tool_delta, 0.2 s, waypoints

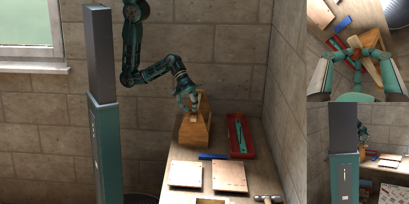R 175 700 1608, 28 96 -2, -32 11 94, 29, tips 0 -23 152, 19 11 152, -20 12 152. Base. Camera 921, -1 38 92, 100 1 0

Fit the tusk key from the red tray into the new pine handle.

R486503486501500499501t500500500i500500500m500500500 B500500500
